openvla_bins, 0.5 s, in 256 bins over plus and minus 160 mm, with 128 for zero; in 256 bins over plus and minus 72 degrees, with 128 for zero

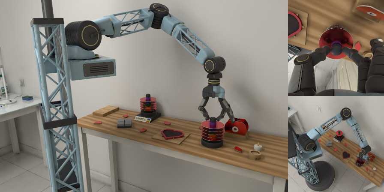R 367 111 1295, 4 97 25, 96 3 -28, 32, tips 0 -28 176, 30 100 174, 0 28 178, -30 100 174. Camera 1403, -3 -97 -25

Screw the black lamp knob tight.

128 128 128 128 120 126 68 128 125 128 128 136 123 128 132 129 128 136 123
